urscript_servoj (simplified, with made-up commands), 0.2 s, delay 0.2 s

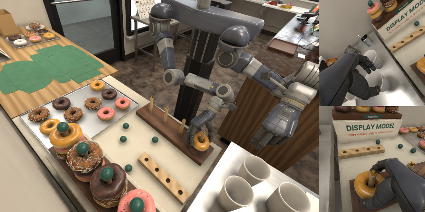R joints -66 56 -23 48 -28 -96 125, 378 316 81, 31 39 -86, 78 -62 0, 73, tips 15 2 125, 23 90 126, 6 91 125, -10 42 58, -22 42 52. L joints 98 77 -53 100 84 -91 -5, 375 485 258, 0 0 -100, -100 0 0, 39, tips 15 -20 125, 24 -74 125, 6 -74 125, -10 -40 66, -21 -39 59. Torso joints 581. Base. Camera 868 415 689, -60 -42 -68, -64 76 9
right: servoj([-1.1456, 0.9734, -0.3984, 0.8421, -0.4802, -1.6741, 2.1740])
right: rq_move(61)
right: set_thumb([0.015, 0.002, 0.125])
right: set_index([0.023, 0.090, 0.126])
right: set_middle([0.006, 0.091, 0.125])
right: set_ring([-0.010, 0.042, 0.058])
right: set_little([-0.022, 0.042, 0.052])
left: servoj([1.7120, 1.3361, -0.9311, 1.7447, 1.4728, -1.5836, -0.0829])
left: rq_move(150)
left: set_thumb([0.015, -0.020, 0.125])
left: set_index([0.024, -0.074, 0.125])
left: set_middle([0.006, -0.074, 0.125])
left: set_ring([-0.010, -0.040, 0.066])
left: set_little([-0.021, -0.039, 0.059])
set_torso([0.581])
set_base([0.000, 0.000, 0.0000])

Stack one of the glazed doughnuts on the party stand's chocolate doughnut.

right: servoj([-1.1459, 0.9709, -0.3977, 0.8428, -0.4805, -1.6730, 2.1745])
right: rq_move(69)
right: set_thumb([0.015, 0.003, 0.125])
right: set_index([0.023, 0.089, 0.126])
right: set_middle([0.006, 0.090, 0.125])
right: set_little([-0.021, 0.041, 0.052])
left: set_little([-0.022, -0.039, 0.059])
set_base([0.000, 0.000, -0.0001])
